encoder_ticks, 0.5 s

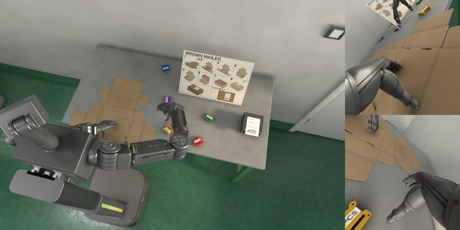R joints 48 60 -77 79 111 -40 -66, 489 -308 828, 0 -1 -100, 47 88 -1, 81, tips 13 -11 103, 18 89 104, 4 89 106, -11 90 102, -24 88 86. L joints 17 31 -77 116 -7 -64 55, 313 1 794, 2 -2 -100, -86 50 -2, 81, tips 13 11 103, 18 -89 104, 3 -89 105, -11 -90 102, -24 -88 86. Torso joints 801. Base. Camera -117 -547 2237, 39 12 -91, 24 -97 -3
2589,2733,1176,2952,3309,1592,1302,81,13,-11,103,18,89,104,4,89,106,-11,90,102,-24,88,86,2244,2405,1170,3372,1972,1317,2672,81,13,11,103,18,-89,104,3,-89,105,-11,-90,102,-24,-88,86,801,0,0,2048

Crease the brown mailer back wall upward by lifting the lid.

2589,2733,1176,2952,3309,1592,1302,35,55,80,66,22,119,83,4,126,89,-14,116,87,-32,99,76,2246,2404,1170,3368,1978,1317,2670,81,13,10,103,18,-89,104,4,-91,105,-11,-90,102,-24,-88,86,801,0,0,2048
